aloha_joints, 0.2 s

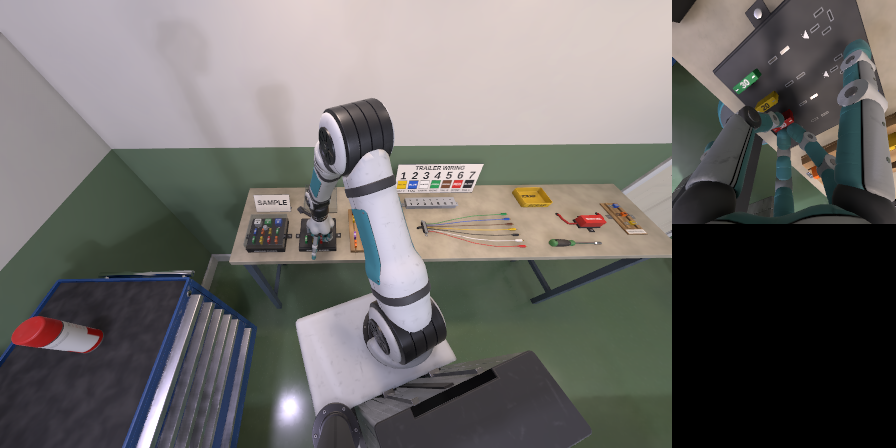R joints -7 37 117 -1 25 115, 514 52 913, 1 0 -100, -31 -95 0, 9, tips 0 -14 146, 97 -31 142, 7 10 146, -7 9 146, -94 -30 144. Torso joints 786. Base. Camera 12 164 1723, 55 -19 -81, -33 -94 0
[-0.114, 0.643, 2.050, -0.009, 0.440, 2.008, 0.06, 0.000, -0.014, 0.146, 0.097, -0.031, 0.142, 0.007, 0.010, 0.146, -0.007, 0.009, 0.146, -0.094, -0.030, 0.144, 0.786, 0.000, 0.000, 0.000]

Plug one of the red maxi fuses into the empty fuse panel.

[-0.094, 0.590, 2.078, -0.008, 0.466, 1.988, 0.14, 0.000, -0.023, 0.146, 0.106, -0.034, 0.135, 0.012, 0.017, 0.146, -0.012, 0.016, 0.146, -0.104, -0.033, 0.137, 0.787, 0.000, 0.000, 0.000]
